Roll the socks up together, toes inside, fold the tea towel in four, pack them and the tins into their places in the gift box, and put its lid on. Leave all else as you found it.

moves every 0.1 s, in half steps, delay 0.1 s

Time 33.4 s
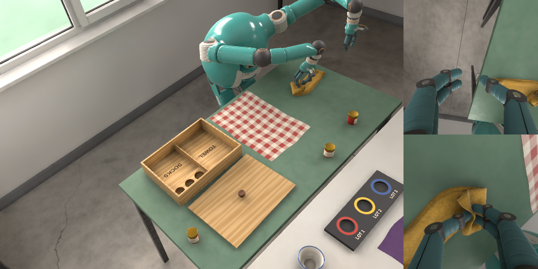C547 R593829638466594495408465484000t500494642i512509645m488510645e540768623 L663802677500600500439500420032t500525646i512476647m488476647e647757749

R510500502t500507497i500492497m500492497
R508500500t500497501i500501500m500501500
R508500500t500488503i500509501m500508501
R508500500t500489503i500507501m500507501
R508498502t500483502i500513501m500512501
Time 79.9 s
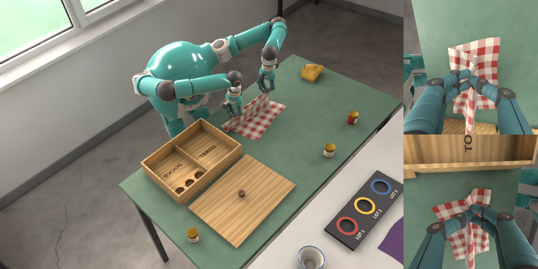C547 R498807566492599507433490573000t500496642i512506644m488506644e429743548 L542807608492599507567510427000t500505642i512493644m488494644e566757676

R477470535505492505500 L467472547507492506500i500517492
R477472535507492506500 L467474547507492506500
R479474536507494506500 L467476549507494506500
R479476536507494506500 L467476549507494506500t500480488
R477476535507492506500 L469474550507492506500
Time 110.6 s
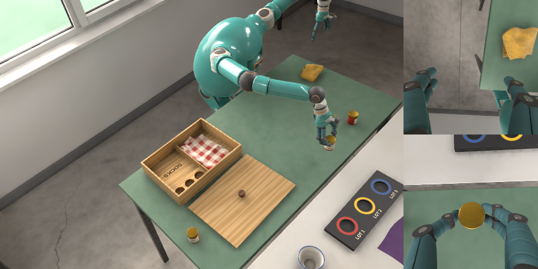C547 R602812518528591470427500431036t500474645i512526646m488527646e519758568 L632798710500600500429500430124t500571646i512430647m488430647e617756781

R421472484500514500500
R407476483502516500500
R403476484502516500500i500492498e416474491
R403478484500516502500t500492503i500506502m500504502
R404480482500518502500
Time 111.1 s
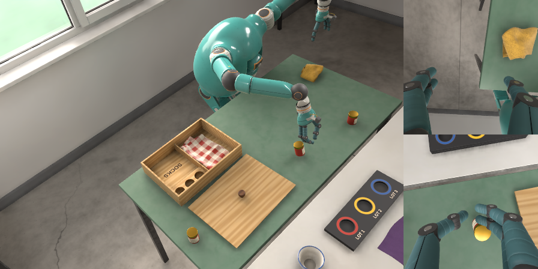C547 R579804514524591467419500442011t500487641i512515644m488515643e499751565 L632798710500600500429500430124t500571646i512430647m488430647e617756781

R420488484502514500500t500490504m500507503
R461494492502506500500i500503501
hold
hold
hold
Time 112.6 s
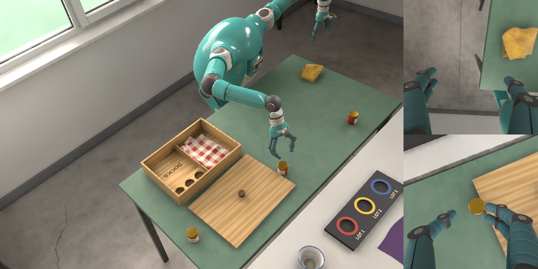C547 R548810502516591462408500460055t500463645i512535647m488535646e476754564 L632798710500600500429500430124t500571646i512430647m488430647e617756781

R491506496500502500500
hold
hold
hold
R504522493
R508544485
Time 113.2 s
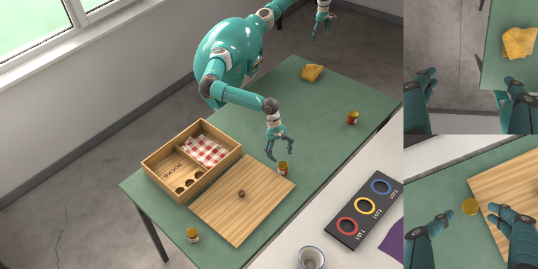C547 R545812501516591462408500461061t500460645i512539647m488539646e473755564 L632798710500600500429500430124t500571646i512430647m488430647e617756781

R508552484
R505548487
R504542493
R500534498e509502498
R500520500
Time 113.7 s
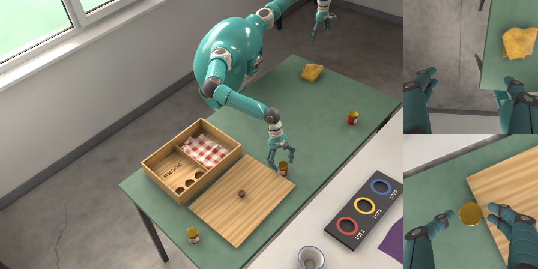C547 R547824498516591462408500461061t500460645i512539647m488539646e478758562 L632798710500600500429500430124t500571646i512430647m488430647e617756781

hold
hold
Rt500504500i500496500m500496500
Rt500512500i500488500m500488500
Rt500512500i500488500
Rt500512500i500488500m500488500
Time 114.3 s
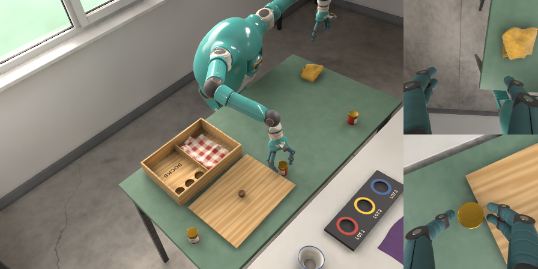C547 R547826498516591462408500461054t500464645i512535647m488535646e478758562 L632798710500600500429500430124t500571646i512430647m488430647e617756781

Rt500503500i500498500m500498500
Rt500507498i500495499m500494499
Rt500514495i500491497m500490497
Rt500516495i500488497m500487497
Rt500516495i500487496m500486496
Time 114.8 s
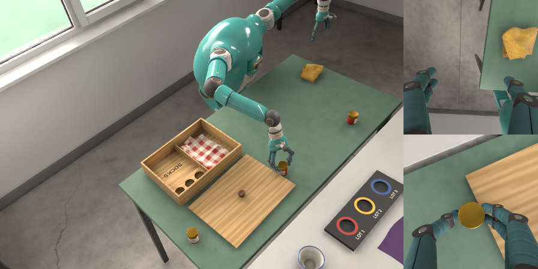C547 R547826498516591462408500461038t500473645i512527647m488528647e478758562 L632798710500600500429500430124t500571646i512430647m488430647e617756781

Ri500487497
hold
Ri500488497
hold
R500496500
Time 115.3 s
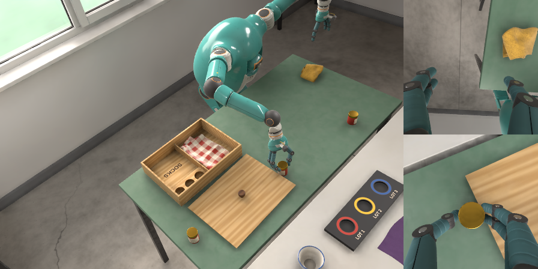C547 R547826498516591462408500461036t500473645i512526646m488527646e478758562 L632798710500600500429500430124t500571646i512430647m488430647e617756781

R500478500
R500456500
R500446500
R498448500
R488452499500502500500
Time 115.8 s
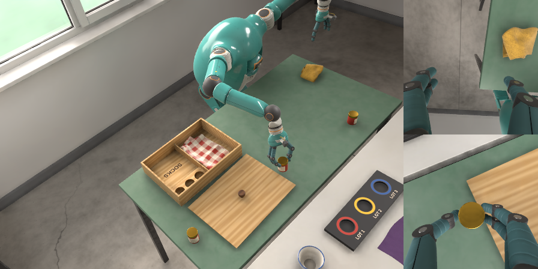C547 R547817498516591462408500461036t500473645i512526646m488527646e477756563 L632798710500600500429500430124t500571646i512430647m488430647e617756781

R472454497500504500500
R444462494502508500500
R419470492502514500500
R405476491500516500500
R403478490500516500500
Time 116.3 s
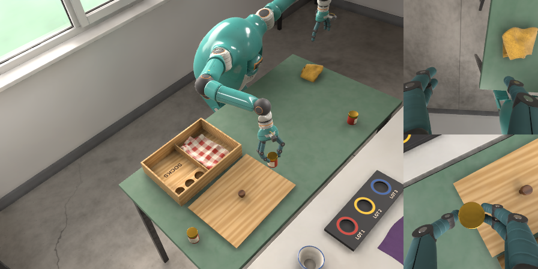C547 R533807496513591462405500469036t500473645i512526646m488527646e469755565 L632798710500600500429500430124t500571646i512430647m488430647e617756781

R402478490500518500500
R402480488500516500500
R400484487500516500500
R398490489500518500500
R396496488501518502500
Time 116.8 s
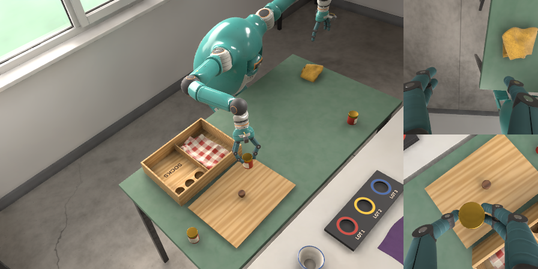C547 R508802493508591460402501482036t500473645i512526646m488527646e452757570 L632798710500600500429500430124t500571646i512430647m488430647e617756781

R396498488501518502500
R396500488500518500500
R394500488500518500500e461518523
R394500488500518500500e469520517
R396502488500518500500
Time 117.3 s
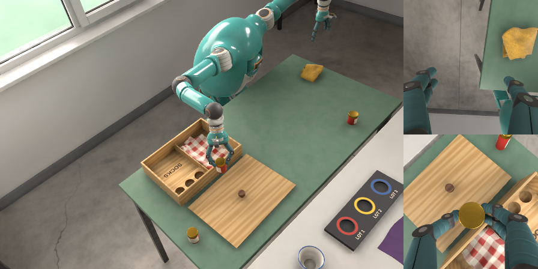C547 R476801489500592460400501501036t500473645i512526646m488527646e441761576 L632798710500600500429500430124t500571646i512430647m488430647e617756781

R393502490500518502500
R394498488500518502500
R394500488500518500500
R396500488500518500500
R400502489500518500500e498504500
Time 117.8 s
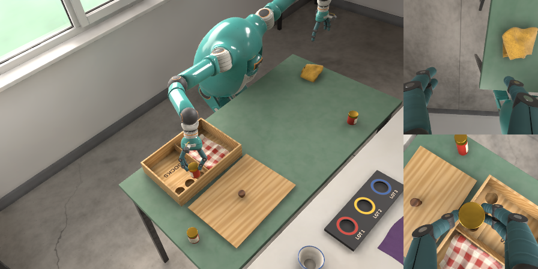C547 R446802486493592461402501518036t500473645i512526646m488527646e435763580 L632798710500600500429500430124t500571646i512430647m488430647e617756781

R408506489500518502500e503504495
R432518491500514502500e503504495
R460532494
R480542497500502500500
R492548500
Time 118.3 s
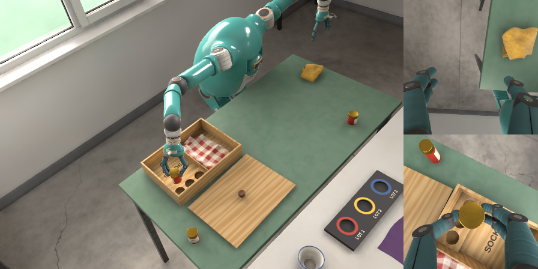C547 R428805483489592462404500529036t500473645i512526646m488527646e435764579 L632798710500600500429500430124t500571646i512430647m488430647e617756781

R498550500
R500548500
R500530500
R502510500
hold
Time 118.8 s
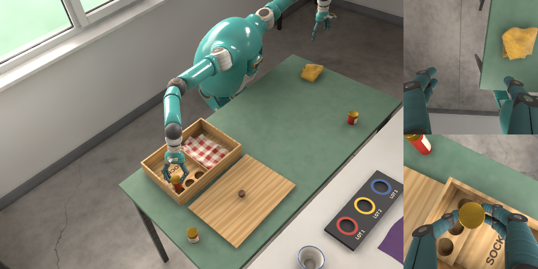C547 R427818483488592462404500529036t500473645i512526646m488527646e434766580 L632798710500600500429500430124t500571646i512430647m488430647e617756781

hold
R503502495491500504500
R511506490480500507500
R516508487475502508500e473514524
R513508489477502509500
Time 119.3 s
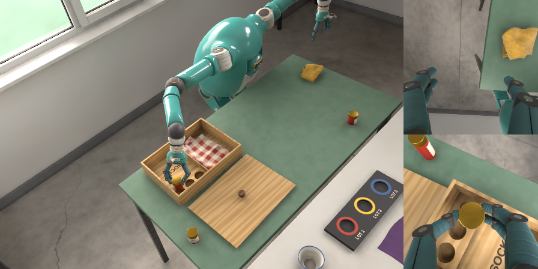C547 R429818482485587453404499530036t500473645i512526646m488527646e431767583 L632798710500600500429500430124t500571646i512430647m488430647e617756781

R510510494486500505500
R504512499
R501510504
R502506507
R500508502507500498500
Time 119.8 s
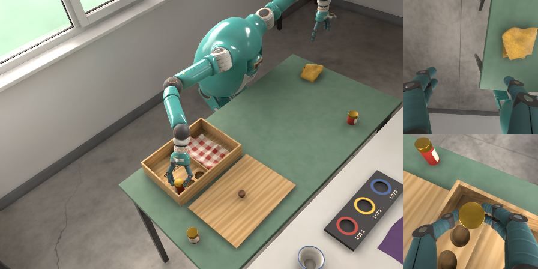C547 R430821481482583446405499530036t500473645i512526646m488527646e428769586 L632798710500600500429500430124t500571646i512430647m488430647e617756781

R500512494513500497500
R499516489516498496500
R499514489518498494500
R498516491520500493500
R498508491516500494500
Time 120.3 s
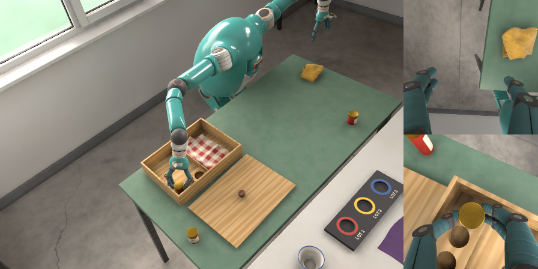C547 R430825479486590458404499529036t500473645i512526646m488527646e434768580 L632798710500600500429500430124t500571646i512430647m488430647e617756781

R497504495509500498500
R499504498
hold
hold
Rt500508499i500494499m500493499
Rt500501500i500499500m500499500
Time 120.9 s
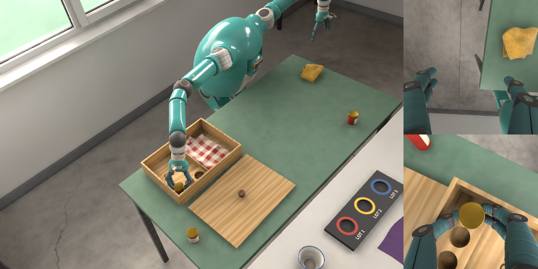C547 R430825479487592463404499529036t500473645i512526646m488527646e441766575 L632798710500600500429500430124t500571646i512430647m488430647e617756781

R496504501t500499500i500502500m500502500
Rt500498500i500503500m500503500
Rt500498500i500504500m500503500e502492500
hold
Rt500499499i500504500m500501500
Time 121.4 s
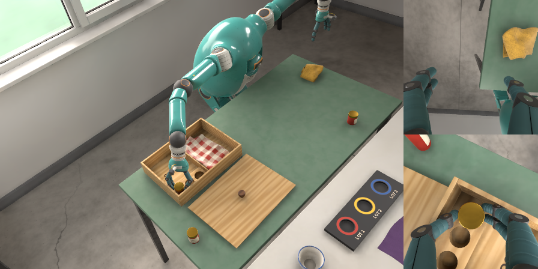C547 R430825479487592463404499529041t500470645i512527646m488530646e441765575 L632798710500600500429500430124t500571646i512430647m488430647e617756781

Ri500505500
hold
Rt500499500i500506501
R495502503t500498501i500507501
R497498505i500508501
R499488510t500497501i500508501m500501500
R500474515t500499500
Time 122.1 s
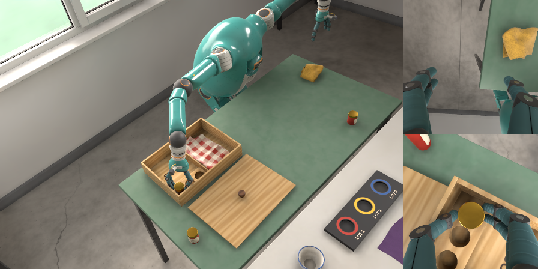C547 R430825479488592463404499529044t500469645i512529646m488531646e441765575 L632798710500600500429500430124t500571646i512430647m488430647e617756781

R505458520t500498500i500504500m500503500
R507442529t500498500i500500499
R520442534500498500500t500497500m500503500
R542452537500494500500i500499500e468506529
R566470539500488500500t500494500i500504500m500506500
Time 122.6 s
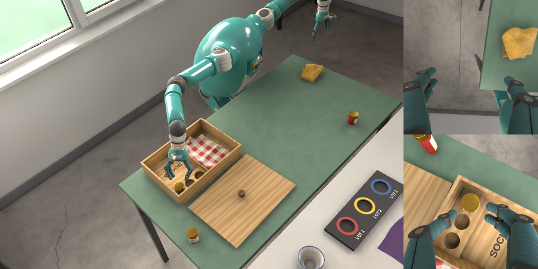C547 R432813485488592463404499529051t500466645i512535646m488533646e433764582 L632798710500600500429500430124t500571646i512430647m488430647e617756781

R587488540500482500500
R597500541502480500500
R601500540500480498500e495502505
R601502540500480498500e498506501
R601502540500480498500e503504495
